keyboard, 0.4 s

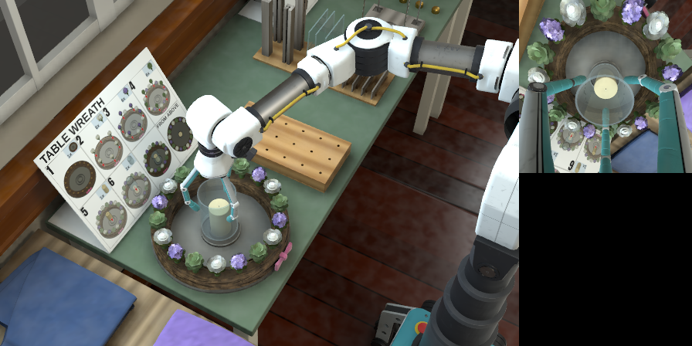R -106 1334 960, 0 100 -1, -38 -1 -93, 83, tips 0 -49 199, 40 24 199, -41 24 199. Base. Camera 2229, 0 78 62, 100 1 0

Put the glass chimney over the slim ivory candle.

> d3 f8 s1 x15
